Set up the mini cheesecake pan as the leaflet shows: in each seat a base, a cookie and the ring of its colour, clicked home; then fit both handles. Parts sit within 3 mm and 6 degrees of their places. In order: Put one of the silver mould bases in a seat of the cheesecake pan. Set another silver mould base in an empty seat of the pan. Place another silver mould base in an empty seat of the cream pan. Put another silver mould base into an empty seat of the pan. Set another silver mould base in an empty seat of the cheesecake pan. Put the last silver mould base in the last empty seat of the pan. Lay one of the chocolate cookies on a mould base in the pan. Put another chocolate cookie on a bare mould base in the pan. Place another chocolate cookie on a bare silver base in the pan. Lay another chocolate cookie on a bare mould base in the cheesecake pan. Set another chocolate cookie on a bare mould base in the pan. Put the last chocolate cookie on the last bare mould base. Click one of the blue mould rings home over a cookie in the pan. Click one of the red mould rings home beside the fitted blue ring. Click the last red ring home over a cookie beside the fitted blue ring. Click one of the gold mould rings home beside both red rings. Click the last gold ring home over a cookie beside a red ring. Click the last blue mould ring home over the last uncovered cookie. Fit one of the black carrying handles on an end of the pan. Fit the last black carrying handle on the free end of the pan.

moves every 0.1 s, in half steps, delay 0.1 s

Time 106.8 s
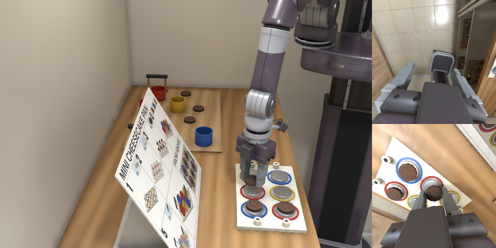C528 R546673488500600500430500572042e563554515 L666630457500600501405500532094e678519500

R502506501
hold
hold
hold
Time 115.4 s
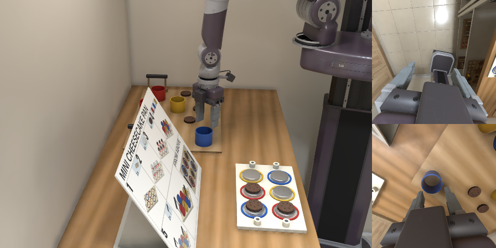C528 R517667562500600499430501572053e534542566 L666630457500600501405500532094e678519500

R459496610
R463500600
R466504588
R477512564
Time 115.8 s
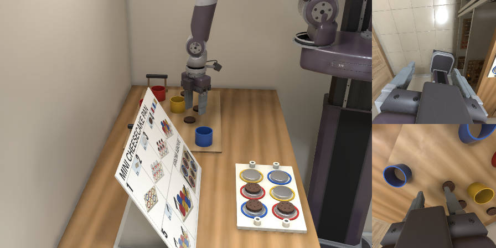C528 R508666584500600499430501572053e532543583 L666630457500600501405500532094e678519500

R485516541
R494514520
R498506506
R502502501
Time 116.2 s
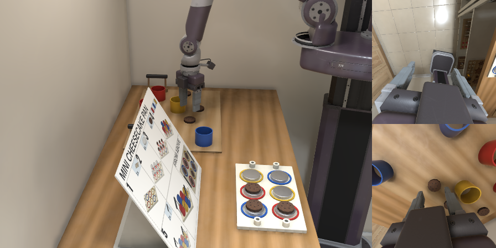C528 R504669594500600499430501572053e530547590 L666630457500600501405500532094e678519500

hold
R502498501
hold
R502500501
R503518502
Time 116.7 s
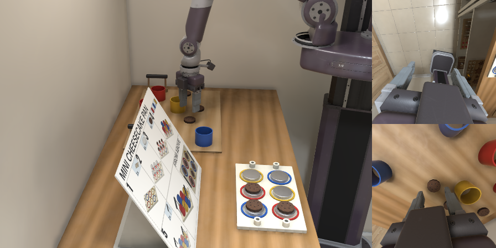C528 R504670594500600500430500572053e530548590 L666630457500600501405500532094e678519500

R505534503501500498500
R505540503
R502538501
R503530499
